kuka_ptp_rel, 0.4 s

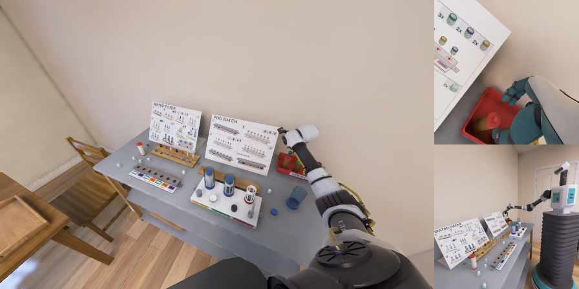R joints 21 49 73 25 -69 34, 476 -644 169, 0 -1 -100, 71 -70 0, 49, tips 15 14 124, 23 78 125, 6 79 125, -10 41 60, -22 40 55. Torso joints 461. Base. Head -22 40. Camera 70 -39 723, 71 -29 -64, -38 -93 0

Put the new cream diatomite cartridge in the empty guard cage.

PTP_REL {A1 -2.47, A2 -2.44, A3 13.87, A4 0.43, A5 -7.32, A6 -0.78}
GRIP(48.3)
SET_thumb({thumb_x -0.3, thumb_y 1.0, thumb_z 0.1})
SET_ring({ring_x 0.1, ring_y 0.1, ring_z 0.9})
SET_little({little_x -0.6, little_y 0.1, little_z 1.5})
